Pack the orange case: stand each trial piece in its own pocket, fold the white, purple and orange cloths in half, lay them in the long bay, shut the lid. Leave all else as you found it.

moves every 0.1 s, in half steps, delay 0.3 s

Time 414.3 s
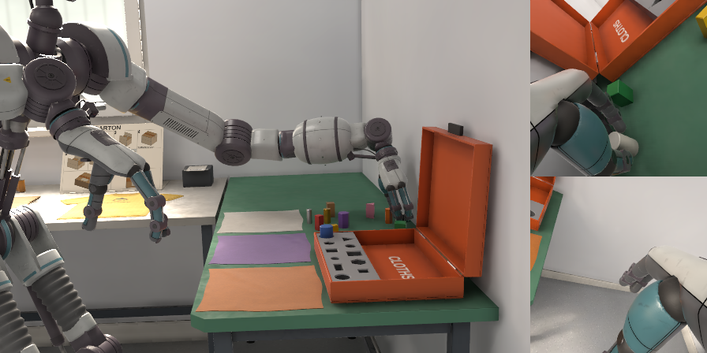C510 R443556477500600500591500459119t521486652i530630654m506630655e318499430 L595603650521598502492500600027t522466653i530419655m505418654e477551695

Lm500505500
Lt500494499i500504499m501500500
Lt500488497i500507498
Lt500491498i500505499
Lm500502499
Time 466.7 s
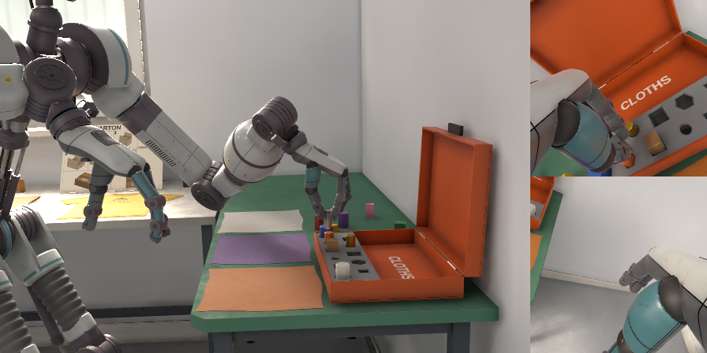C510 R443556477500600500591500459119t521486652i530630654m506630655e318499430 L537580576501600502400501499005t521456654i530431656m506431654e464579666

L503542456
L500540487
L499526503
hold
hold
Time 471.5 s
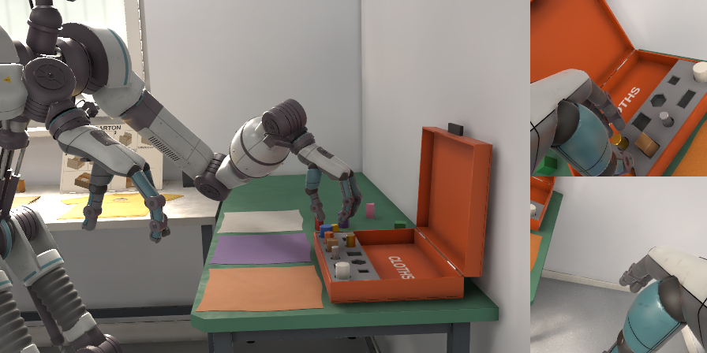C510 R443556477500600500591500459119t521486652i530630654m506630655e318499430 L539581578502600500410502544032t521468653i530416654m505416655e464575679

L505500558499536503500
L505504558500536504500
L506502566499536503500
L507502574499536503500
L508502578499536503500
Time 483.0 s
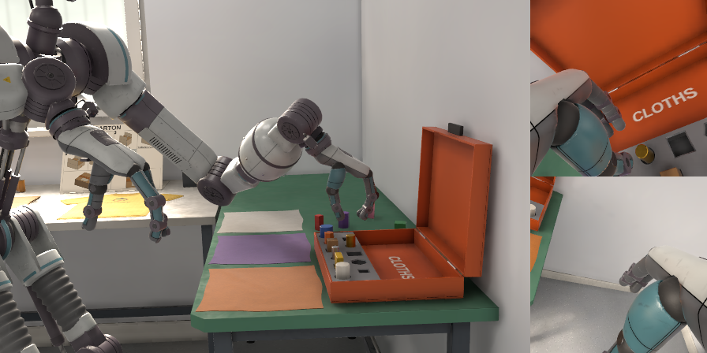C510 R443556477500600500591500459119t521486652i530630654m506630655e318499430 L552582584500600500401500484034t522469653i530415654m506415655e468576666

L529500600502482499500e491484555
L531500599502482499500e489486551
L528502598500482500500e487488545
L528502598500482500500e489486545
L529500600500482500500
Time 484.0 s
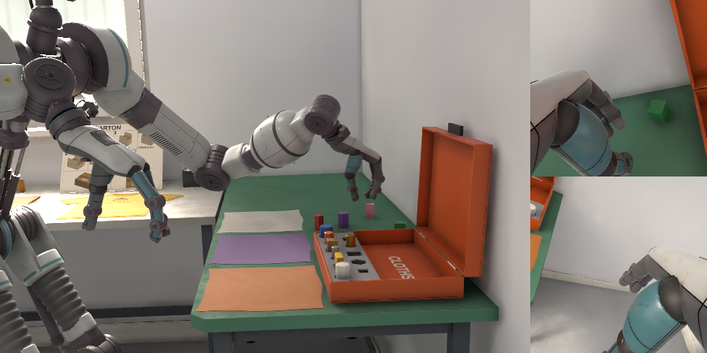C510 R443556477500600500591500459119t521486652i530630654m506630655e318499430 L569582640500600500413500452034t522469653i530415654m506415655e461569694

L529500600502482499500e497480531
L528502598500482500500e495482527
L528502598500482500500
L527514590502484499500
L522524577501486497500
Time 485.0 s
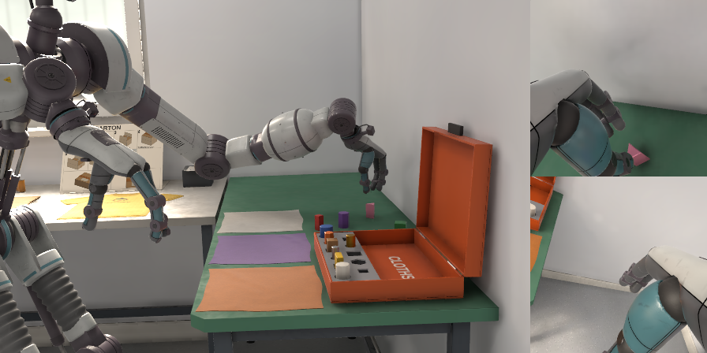C510 R443556477500600500591500459119t521486652i530630654m506630655e318499430 L582588683500600499429499430034t522469653i530415654m506415655e459563706

hold
L500504500
L500514500
L500528500
L498542501
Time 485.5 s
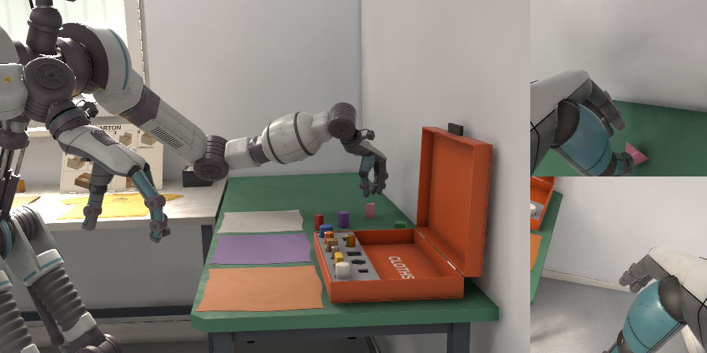C510 R443556477500600500591500459119t521486652i530630654m506630655e318499430 L582590683500600500429500430034t522469653i530415654m506415655e458564705

L500550500
L500542500
L500528500e494502502
L500512500
hold
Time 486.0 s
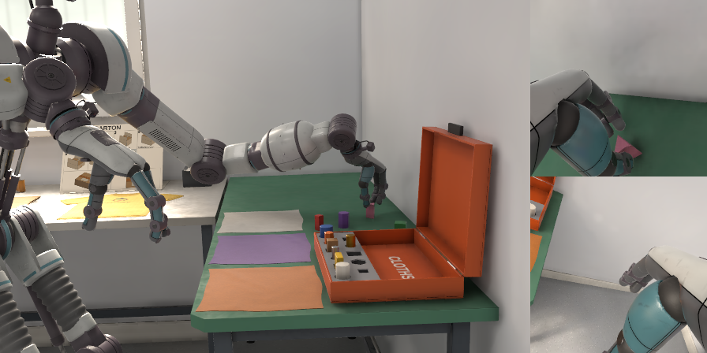C510 R443556477500600500591500459119t521486652i530630654m506630655e318499430 L582599683500600500429500430034t522469653i530415654m506415655e456566704

hold
L500500500
Lt500498500i500501500m500502500
Lt500495500i500504500m500505500
Li500504500m500505500
Lt500496500i500505500m500505500
Lt500496500i500505500m500505500
Lt500496500i500505500m500505500
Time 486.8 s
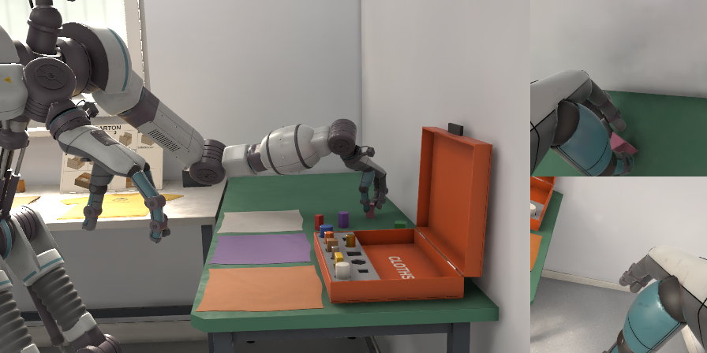C510 R443556477500600500591500459119t521486652i530630654m506630655e318499430 L582602683500600500429500430030t522467653i530416654m506417655e456567705

Lt500496500i500505500m500505500
Lt500496500i500505500m500505500
Lt499496500i500505500m500505500
Lt499496500i500505500m500506500
Lt500501500i500500499m500506500
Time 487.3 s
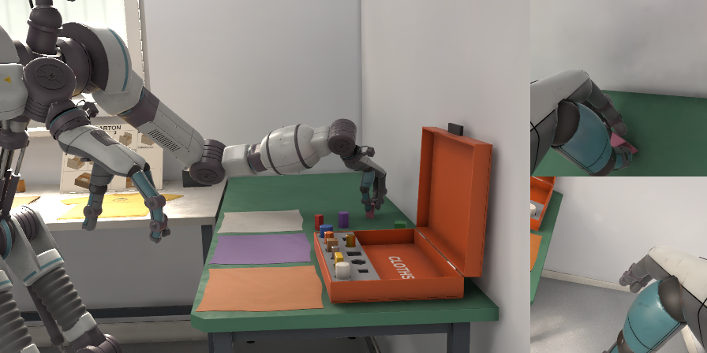C510 R443556477500600500591500459119t521486652i530630654m506630655e318499430 L582602683500600500429500430016t522461653i530424655m506425655e456567705

Li500499499m500507499
Lt500494498i500503499m500501498
Lt500490498i500506499m500501498
Lt500491498
Lm500503499
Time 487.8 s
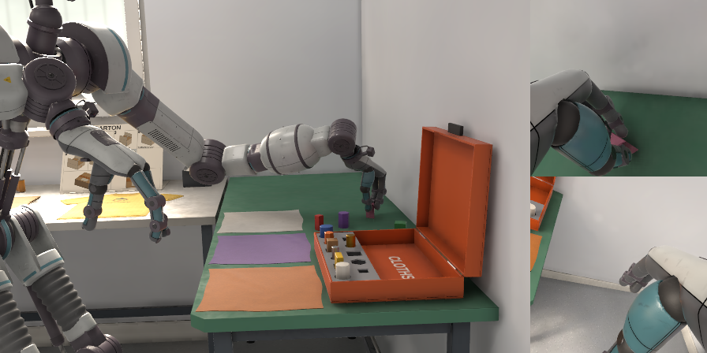C510 R443556477500600500591500459119t521486652i530630654m506630655e318499430 L582602683500600500429500430011t522461654i530427654m506432656e456567705

Lm500504498
hold
hold
L500476500
L500450500t500493498i500505499m501503499
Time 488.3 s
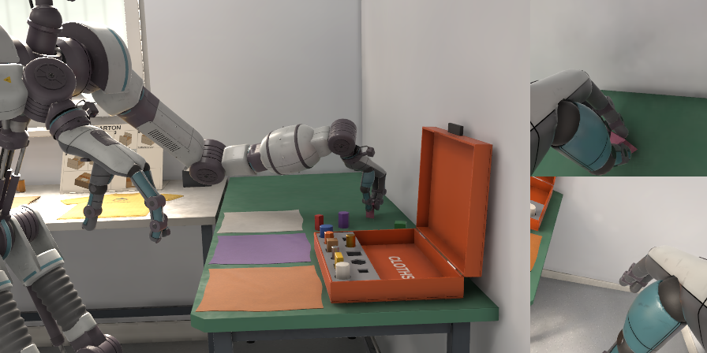C510 R443556477500600500591500459119t521486652i530630654m506630655e318499430 L582602683500600500429500430008t522458653i530429654m505431655e456567705

L499424496t500492498
L495416487501502502500
L490428467501510502500i499506498
L481452443498516501500t500491498m500504498
L473478423498522501500i499507498e497504499
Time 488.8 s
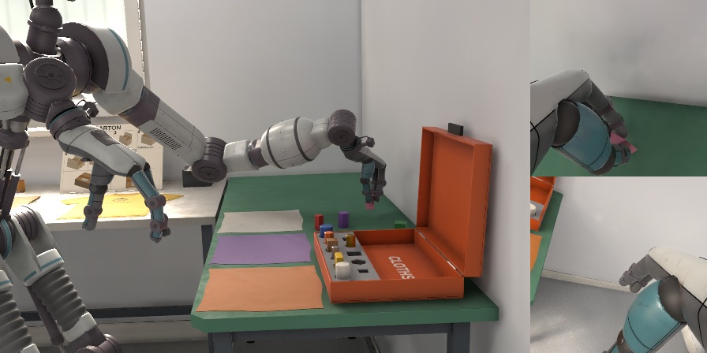C510 R443556477500600500591500459119t521486652i530630654m506630655e318499430 L582590682500600500429500430008t522458653i530429655m506431655e459563706

L471490412500524500500
L471498411498524501500t501491497
L470500409498526501500
L468498409498526501500
L467498408498524501500
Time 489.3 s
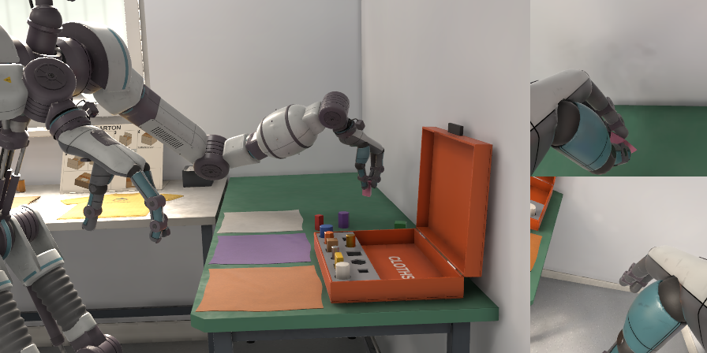C510 R443556477500600500591500459119t521486652i530630654m506630655e318499430 L576581665501600500418500443007t522458654i530429655m505431655e458565704

L467498408498524501500e504510482
L470498409498526501500t500494499i500505498m500502499e506508483
L470496409496526501500t500493498e507510478
L470498409496524501500t501491498i500506498m501503499e507514474
L470496409497524499500t501492498i500505498
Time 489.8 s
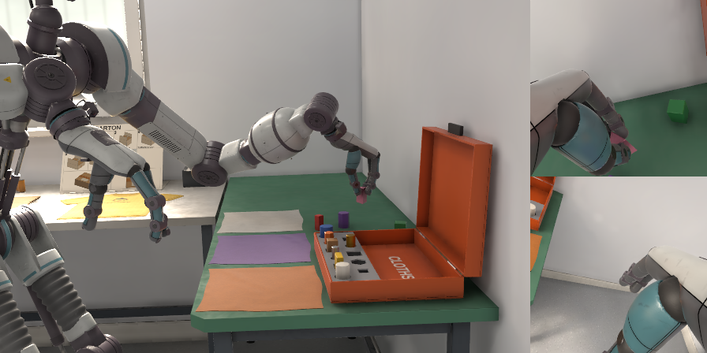C510 R443556477500600500591500459119t521486652i530630654m506630655e318499430 L568581643500600499408500461007t522458653i530429655m505431654e458568700

L467498408498526501500t501493498m501502499
L470496409498526501500
L470496409498524501500i499505498
L470498409497524499500t500492498m500503499
L470502413497524499500
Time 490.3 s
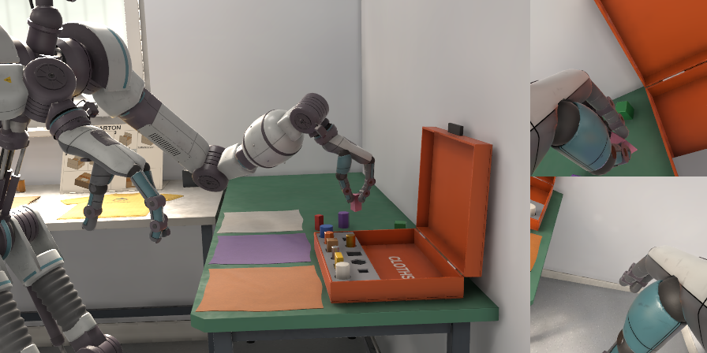C510 R443556477500600500591500459119t521486652i530630654m506630655e318499430 L559580618500600498401500484007t522458653i530430655m506431655e461571693

L475520428498520501500i500506498e501510474
L482540447498514501500e494512485
L491546471498508501500t501491498i499507498
L495540491
L501520502
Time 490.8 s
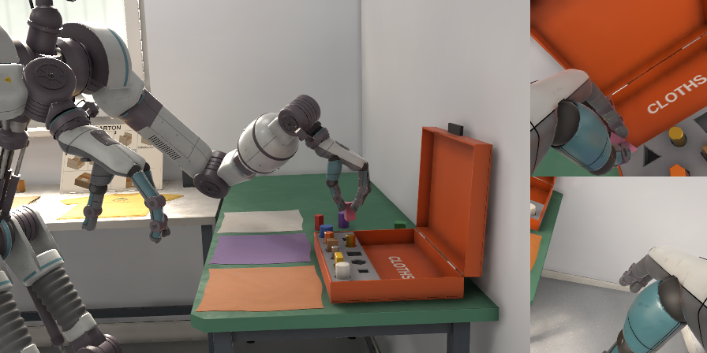C510 R443556477500600500591500459119t521486652i530630654m506630655e318499430 L551581596500600497400500505008t522458653i530429654m506431655e463574684

hold
hold
hold
L500506500
L500510500
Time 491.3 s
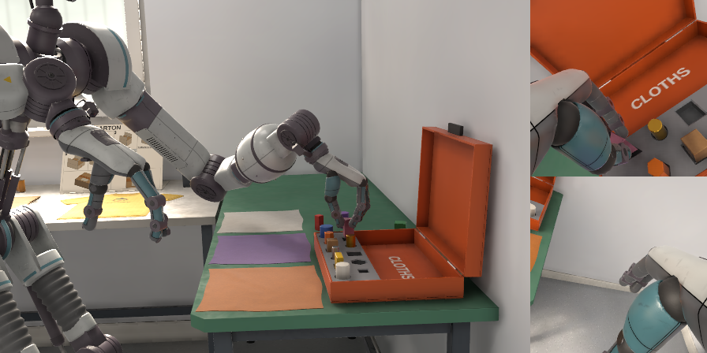C510 R443556477500600500591500459119t521486652i530630654m506630655e318499430 L550589592499600497400500509007t522458653i530429655m506431655e460576683

L498512501
L499512503
L500512500
L500512500
L500514500
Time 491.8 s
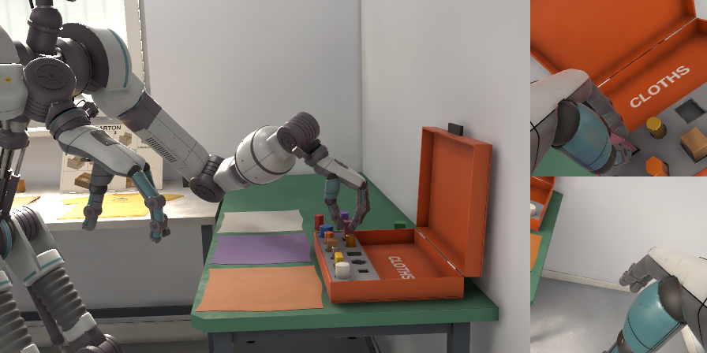C510 R443556477500600500591500459119t521486652i530630654m506630655e318499430 L550591592499600497400500509007t522458653i529429655m506431655e460577683

L500514500
L500510500
L500506500
hold
hold
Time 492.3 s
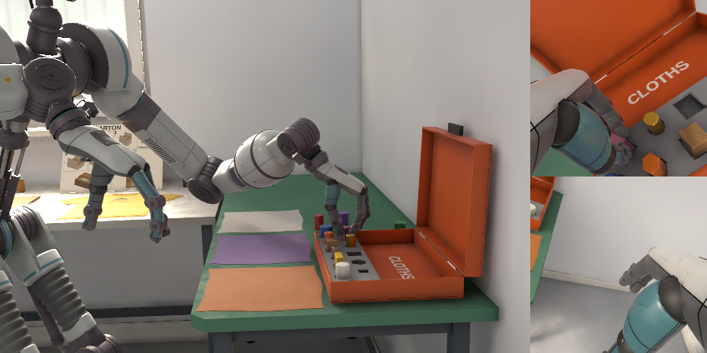C510 R443556477500600500591500459119t521486652i530630654m506630655e318499430 L550594592499600497400500509007t522458653i529429655m506431655e458578684

hold
Lt500495499i500504499m500501500
Lt500501500i500501500m500501500
Li500499500m500499500
hold
Lt500501500i500499500m500498500
Li500499500
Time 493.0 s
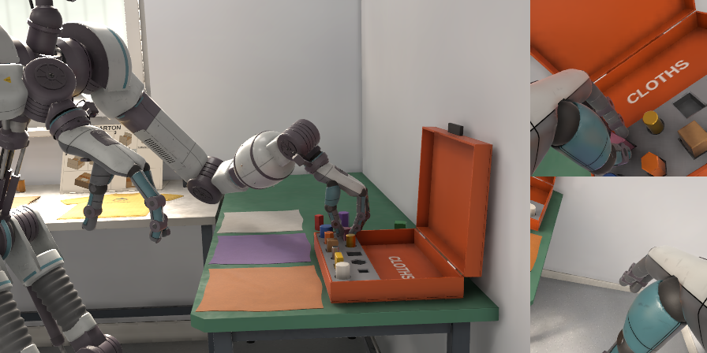C510 R443556477500600500591500459119t521486652i530630654m506630655e318499430 L550595592499600497400500509008t522459654i530429655m506431655e458578684

Lt500505500i500494500m500494500
Li500492499m500490499
Lt500502500i500493499m500490499
Li500498500m500496500
hold
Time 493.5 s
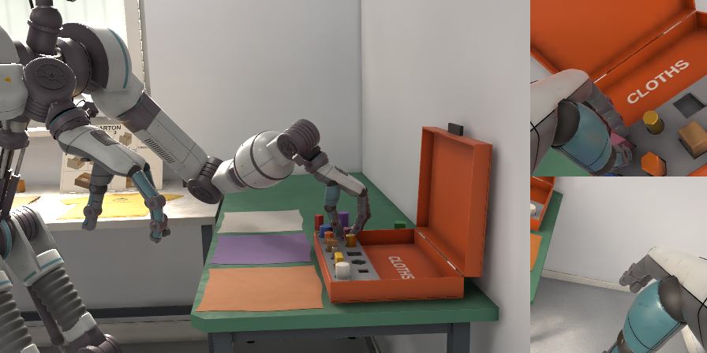C510 R443556477500600500591500459119t521486652i530630654m506630655e318499430 L550595592499600497400500509014t522461654i530426655m506428655e458578684

Lm500502500
Li500501500
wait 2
L500476500t500503500i500497500m500497500
L501450502500502500500t500506500i500493500m500494500
L508436510500506500500t500509499i500490500m500491500
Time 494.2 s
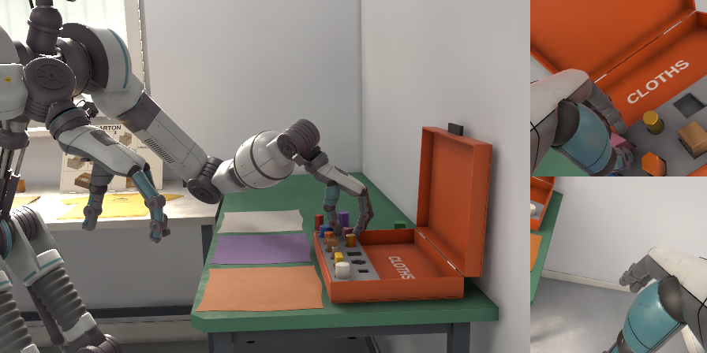C510 R443556477500600500591500459119t521486652i530630654m506630655e318499430 L550595592499600497400500509022t522463654i530421655m506421654e458578684

L516442520502512499500t500508499i500492500m500492500
L516462520503522497500
L515482516504532494500t500503500
L513496518504536494500
L517498522504536494500
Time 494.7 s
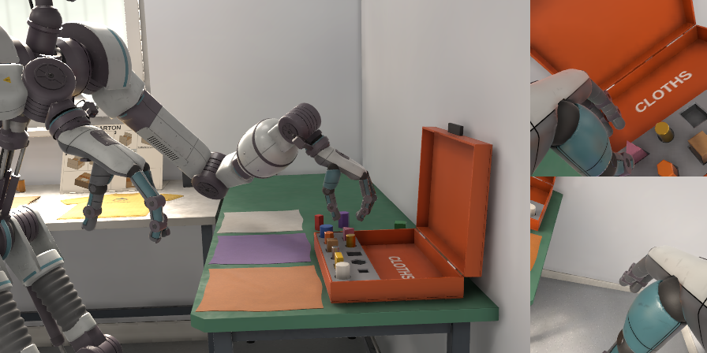C510 R443556477500600500591500459119t521486652i530630654m506630655e318499430 L552584594500600497401500513039t522472653i530412655m506412654e462574685

L519500523504536494500
L521500526504536494500
L521500526504536494500
L521500528504536494500
L521500526505536496500
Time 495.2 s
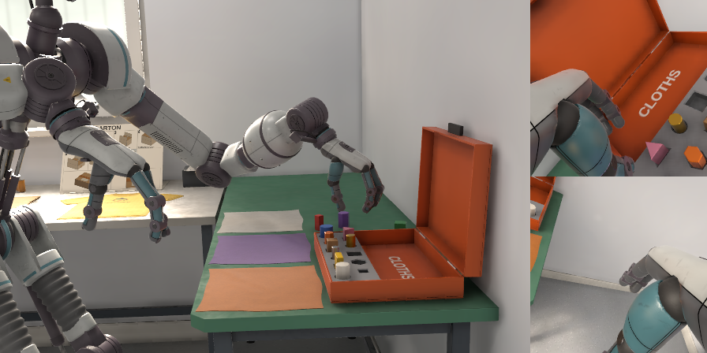C510 R443556477500600500591500459119t521486652i530630654m506630655e318499430 L556581599505600502410504543044t522475653i530410655m506410654e463567695

L521500526505536496500
L521500526504536494500
L521502528504536494500
L521500526504536494500
L521500526504536494500
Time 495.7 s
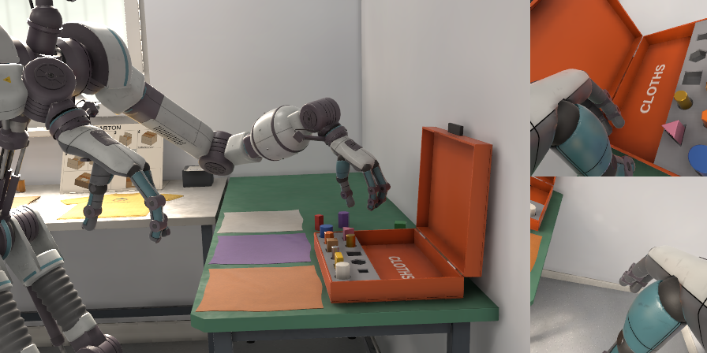C510 R443556477500600500591500459119t521486652i530630654m506630655e318499430 L562581607512599505432504573044t522475653i530410655m506410654e465558705

L520500525505536496500
L519502523505536496500
L518500521504536494500
L518500519504536494500
L520500520505536496500
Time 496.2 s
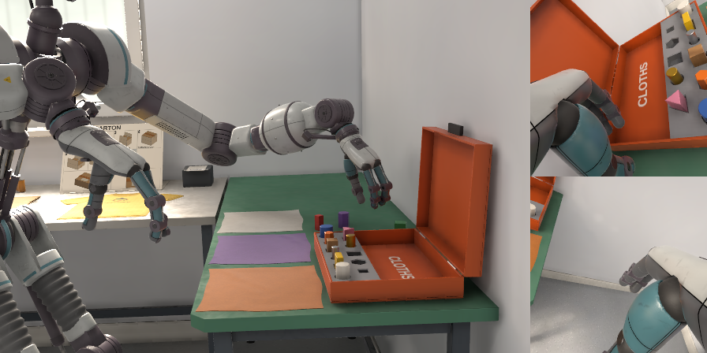C510 R443556477500600500591500459119t521486652i530630654m506630655e318499430 L567581613518598504457504590044t522475653i530410655m506410654e467553708

L525500521505536496500
L536504527503536497500
L549504533501536497500
L554506531501536497500
L551508523500536496500
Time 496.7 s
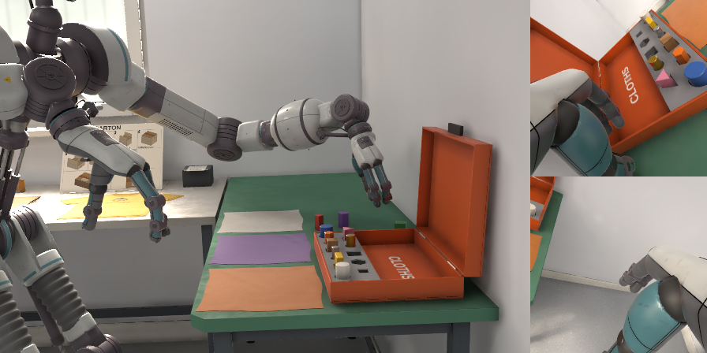C510 R443556477500600500591500459119t521486652i530630654m506630655e318499430 L573581619524597501490501599044t522475653i530410655m506410654e471549706

L545516517500532496500
L537526512501526497500
L524536508502516499500
L512536504
L505524502
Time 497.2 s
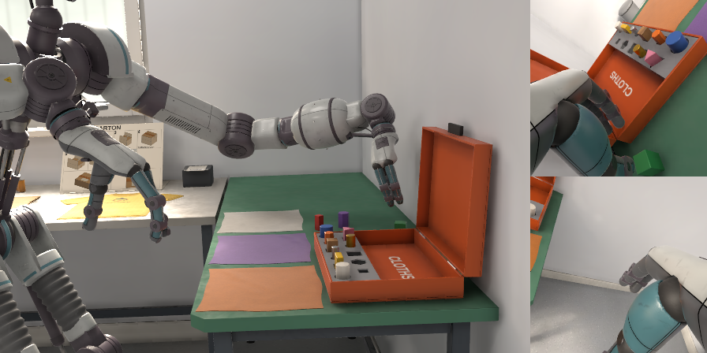C510 R443556477500600500591500459119t521486652i530630654m506630655e318499430 L587584626526596492525501597044t522475653i530410655m506410654e482545692

hold
hold
hold
L498514501
L498530501
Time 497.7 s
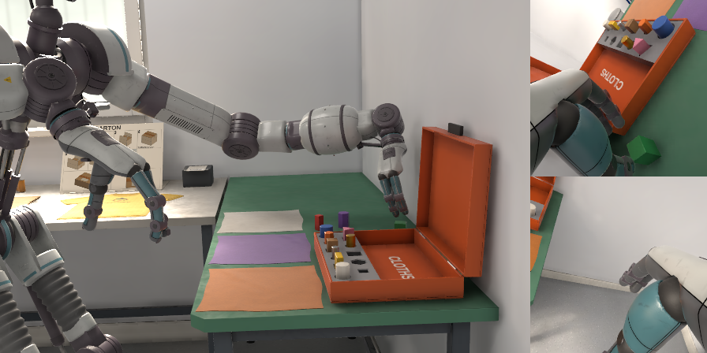C510 R443556477500600500591500459119t521486652i530630654m506630655e318499430 L590590627526596491530501595044t522475653i530410655m506410654e484545689

L500544500
L500548500
L500542500
L500528500
L500512500
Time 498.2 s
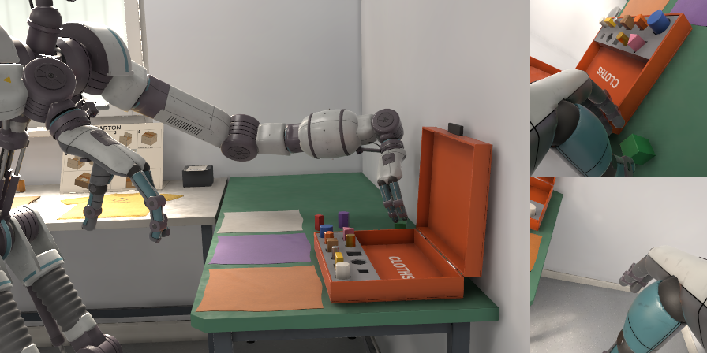C510 R443556477500600500591500459119t521486652i530630654m506630655e318499430 L590596627526596492530500595044t522475653i530410655m506410654e483547688

hold
hold
Lt500498500i500502500m500502500
Lt500495500i500505500m500505500
Lm500505500
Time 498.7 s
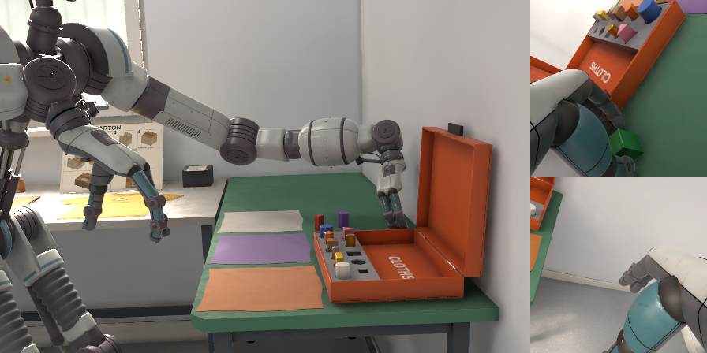C510 R443556477500600500591500459119t521486652i530630654m506630655e318499430 L590602627526596492530500595044t522475653i530410655m506410654e482549687

Lt500496500i500505500m500505500
Lt500497500i500505500m500505500
Lt500497500i500505500m500505500
Lt500497500i500505500m500505500
Lt499500500i500505500m500505500
Lt500499500i500501500m500501500
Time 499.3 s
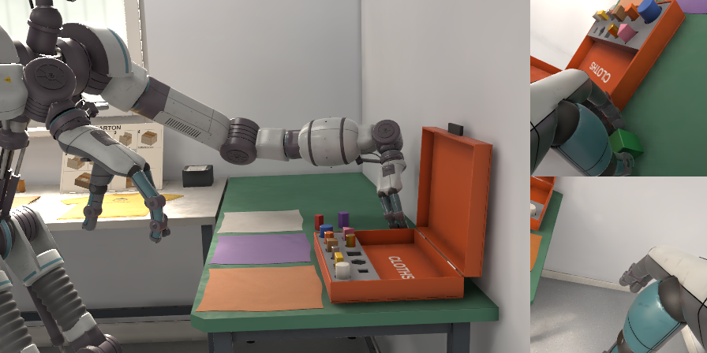C510 R443556477500600500591500459119t521486652i530630654m506630655e318499430 L590602627526596492530500595032t522469653i530417655m506417655e482549687

Lt500494499i500502499m500501499
Lt501489498i500504499m500501499
Lt501489497i500506498m500503498
Lt501489498i500507498m500505499
Li500508498
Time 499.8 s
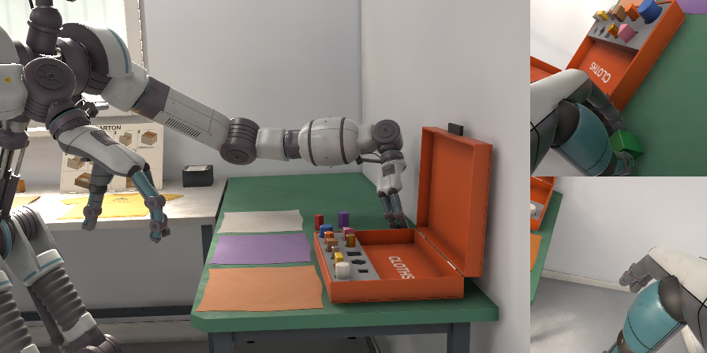C510 R443556477500600500591500459119t521486652i530630654m506630655e318499430 L590602627526596492530500595027t522469653i530421655m506421655e482549687

hold
hold
hold
L500474500e502486512
L499446498
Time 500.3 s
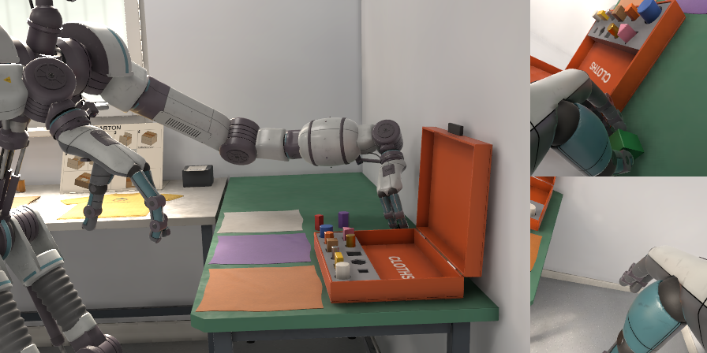C510 R443556477500600500591500459119t521486652i530630654m506630655e318499430 L590602627526596492530500595025t522467653i530421655m505421655e482549687

L495416498
L485410493500498500500
L474426486500486500500
L461456476500472500500
L449480468498464501500
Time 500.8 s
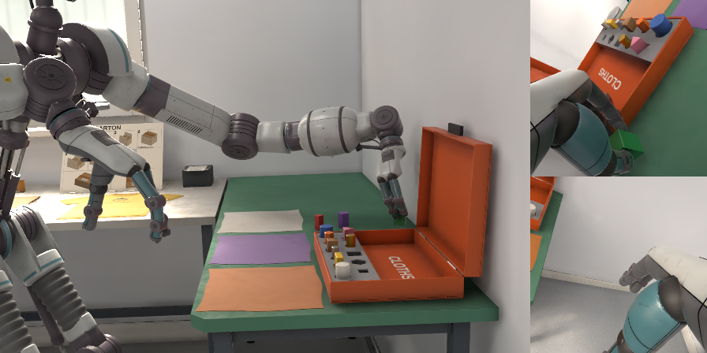C510 R443556477500600500591500459119t521486652i530630654m506630655e318499430 L589589626526596492529500596025t522467653i530422655m505421655e483546690

L443488462498464501500
L439492450498464501500
L444494442498464501500
L459496447498462501500
L474498460500462500500
